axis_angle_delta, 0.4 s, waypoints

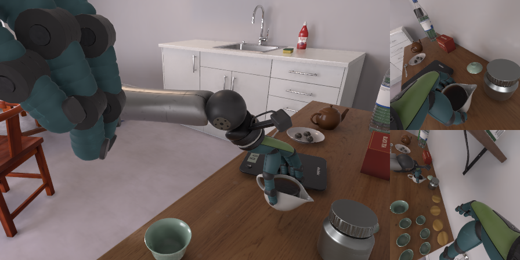R 595 0 361, 0 0 -100, 91 42 0, 96, tips 15 -12 123, 21 106 124, 4 106 125, -13 107 122, -28 104 102. L 770 396 69, 28 -19 -94, -56 -83 0, 67, tips 16 -7 125, 21 -88 125, 4 -89 125, -13 -84 122, -28 -84 109. Camera 733 -75 408, -29 86 -42, 95 32 0

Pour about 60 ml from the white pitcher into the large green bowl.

right position: 0.0 0.0 0.0
left position: 0.0 0.0 3.6; rotation: -0.01 -0.13 -0.99 0.5; gripper: 5.2; thumb: 0.1 -3.0 -0.4; index: -0.1 1.7 -0.1; middle: 0.1 1.1 -0.1; ring: 0.1 0.4 0.0; little: 0.0 0.0 0.0
